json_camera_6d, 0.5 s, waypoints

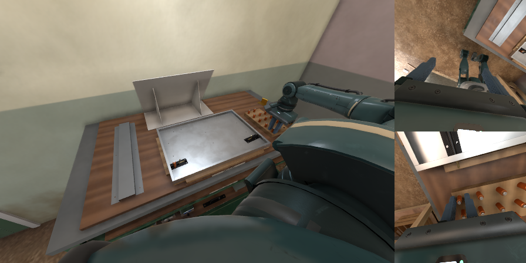R 379 -11 656, -1 74 67, -40 -62 68, 21. L -385 85 72, 0 74 67, 78 -42 47, 110. Base. Head -39 42. Camera 483, 0 -74 -67
{"right": {"position": [0.379, -0.011, 0.656], "rotation": [-0.918, 0.262, -0.298, -0.397, -0.620, 0.677], "gripper": 0.021}, "left": {"position": [-0.385, 0.085, 0.072], "rotation": [-0.629, -0.520, 0.579, 0.778, -0.420, 0.468], "gripper": 0.110}, "base": [0.000, 0.000, 0.000], "head": [-0.680, 0.731]}

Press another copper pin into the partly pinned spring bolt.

{"right": {"position": [0.379, -0.011, 0.656], "rotation": [-0.918, 0.262, -0.298, -0.396, -0.620, 0.677], "gripper": 0.000}, "left": {"position": [-0.385, 0.085, 0.072], "rotation": [-0.629, -0.520, 0.579, 0.778, -0.420, 0.468], "gripper": 0.110}, "base": [0.000, 0.000, 0.000], "head": [-0.678, 0.729]}
